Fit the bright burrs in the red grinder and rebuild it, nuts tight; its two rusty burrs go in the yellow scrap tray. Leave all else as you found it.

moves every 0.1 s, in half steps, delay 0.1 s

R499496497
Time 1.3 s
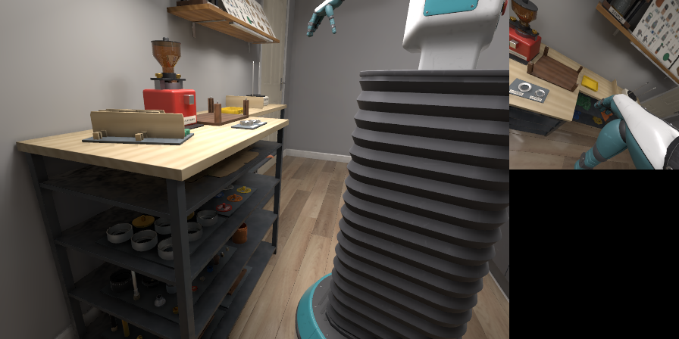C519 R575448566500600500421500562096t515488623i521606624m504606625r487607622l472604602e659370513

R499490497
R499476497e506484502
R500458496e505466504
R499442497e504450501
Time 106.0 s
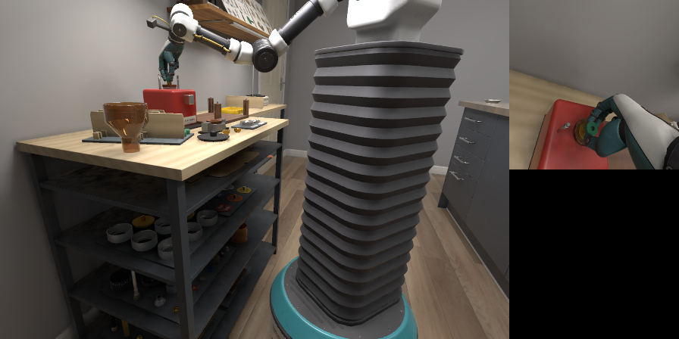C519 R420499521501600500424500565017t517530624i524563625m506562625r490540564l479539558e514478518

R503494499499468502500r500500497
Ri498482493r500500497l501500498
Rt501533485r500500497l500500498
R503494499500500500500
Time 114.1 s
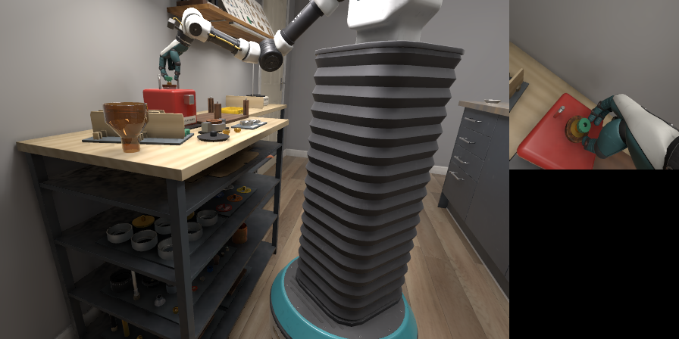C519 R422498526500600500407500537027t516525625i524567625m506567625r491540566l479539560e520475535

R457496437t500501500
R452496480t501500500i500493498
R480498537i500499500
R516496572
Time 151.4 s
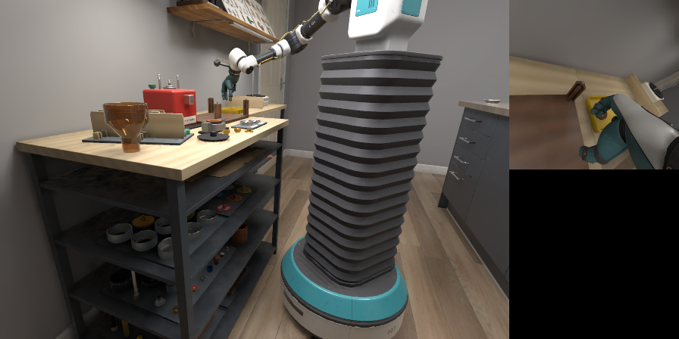C519 R468522611499600500453499588062t515508625i524585626m507586625r490540566l479539560e555451614

R496482377498468499500
R499482376498466499500
R497482375500466500500
R496482377500466500500
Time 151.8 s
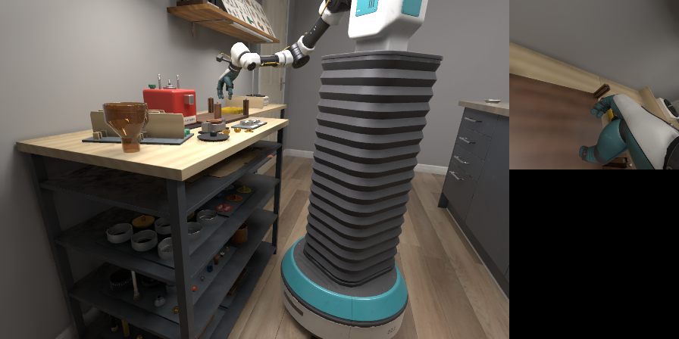C519 R467519587499600500434500575062t515508625i524585626m507586625r490540566l478539560e558468605

R496482377500468500500
R498482380500468500500
R498482380500466500500
R498482380500466500500
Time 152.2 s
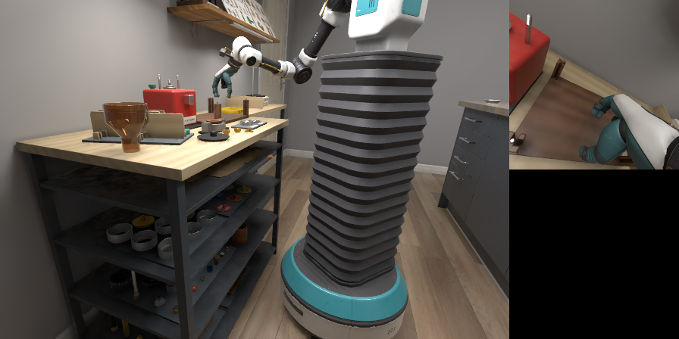C519 R467515563499600500419499558062t515508625i524585626m507586625r490540566l478539560e558486585

R498482380500466500500
R498482378500466500500
R498482378500466500500
R500484379500468500500
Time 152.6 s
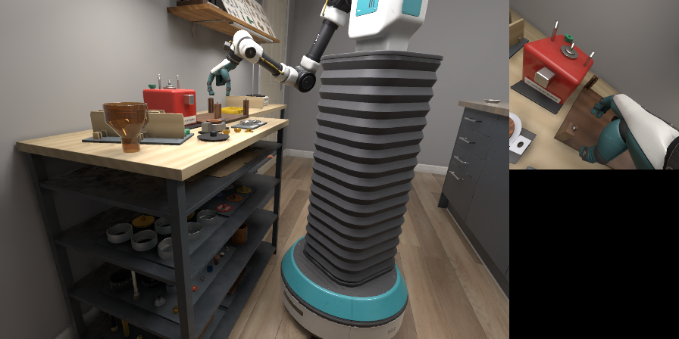C519 R466512539500600500407500538062t515508625i524585626m507586625r490540566l478539560e558496560

R498486378500466500500
R499498382500468500500
R498512384500468500500
R501540400500472500500
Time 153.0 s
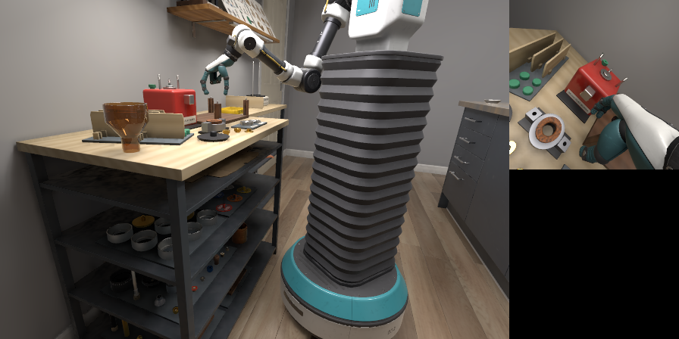C519 R466511515500600500401500516062t515508625i524585626m507586625r490540566l478539560e558498536

R501570423499478502500
R502582454499486502500
R502570482
R503544497
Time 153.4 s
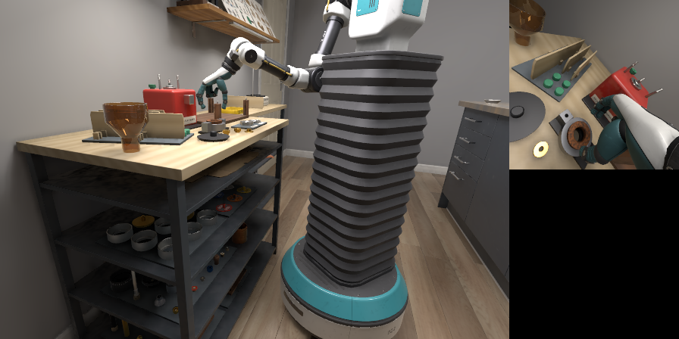C519 R466524501499600501400499502062t515508625i524585626m507586625r490540566l478539560e563498525

hold
hold
hold
hold
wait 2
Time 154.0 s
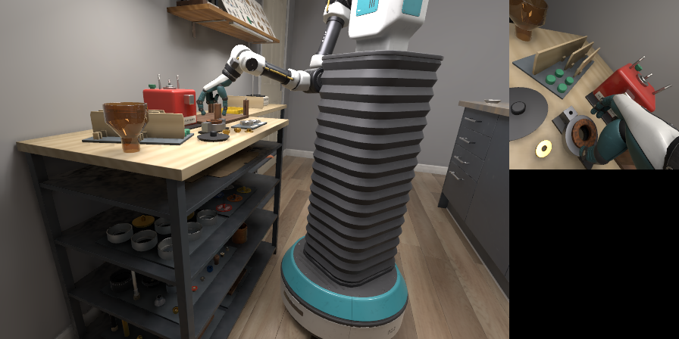C519 R466529501499600500400499502062t515508625i524585626m507586625r490540566l478539560e564498526

R502498501
hold
R502498501
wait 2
R502516501
R502532501501502498500
R504536501
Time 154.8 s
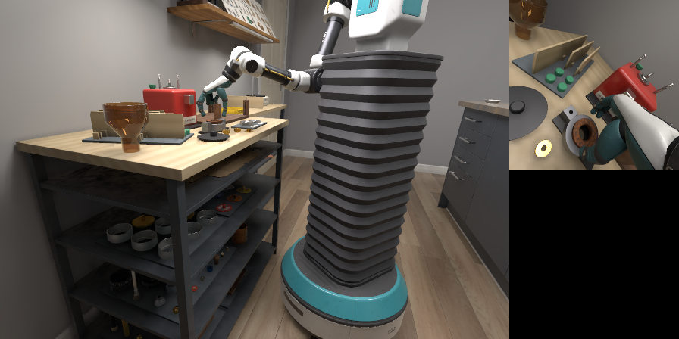C519 R466531501499600500400499502062t515508625i524585626m507586625r490540566l478539560e564498526

R503524499500500500500
R503512499
hold
hold
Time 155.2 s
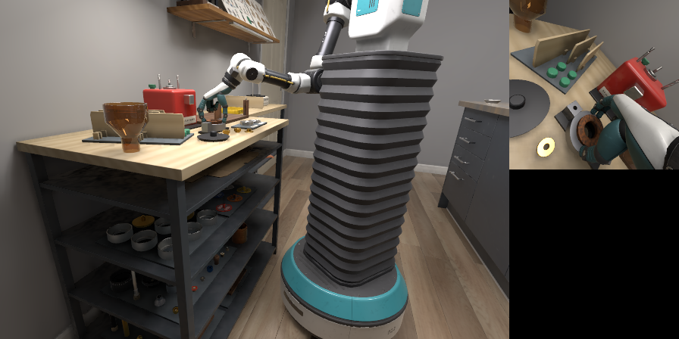C519 R466536501500600500400500502062t515508625i524585626m507586625r490540566l478539560e565499527

Rt500511500i500489500m500488500
hold
Rt500511500i500488500m500488500
Rt500507499i499497499m500497499l500500499
Rt502526496i499490498m499489497r500500498l501501498
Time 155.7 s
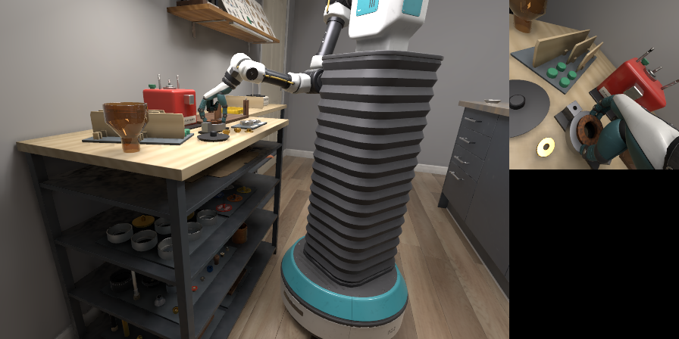C519 R466535501499600500400499502054t515510625i524579626m507580626r490540566l478539560e565499527

Rt503542488i498482496m499482494r500500497l501500497
R503488499t504546486i498479496m499479493l501501497
R502470501t504546485i498475495m499476493r500500497
R500450500m499475492r500500497l501500497
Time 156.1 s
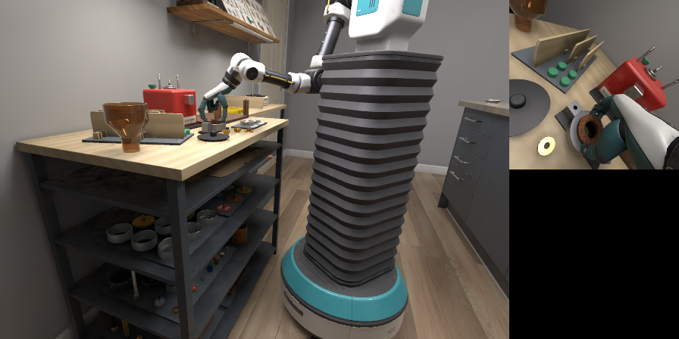C519 R466535501500600501400500502052t515513624i524579625m506580625r490540563l479539557e565499527

R501434498l500500498
R503442497t504546484m500476492r500500497l500500498
R503466497l500500498
Rr500501497l500501498
